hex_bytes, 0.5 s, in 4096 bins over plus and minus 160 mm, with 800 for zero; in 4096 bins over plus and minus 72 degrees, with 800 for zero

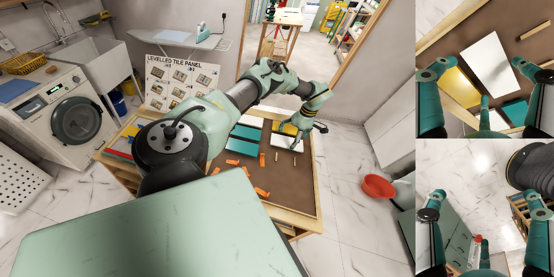R 457 375 -423, 0 100 0, -33 0 95, 142, tips 0 -82 147, 71 41 147, -71 41 147. L 404 591 507, 0 100 0, -32 0 -95, 109, tips 0 62 146, 54 -31 147, -54 -31 147. Base. Head 71 50. Camera 642, 0 76 64, 100 0 0

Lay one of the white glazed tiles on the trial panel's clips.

7FC8008018008008000008008008008008008008008008008007F88E38008008004F38007FD7F779C82B80084D8367FF800800800800800
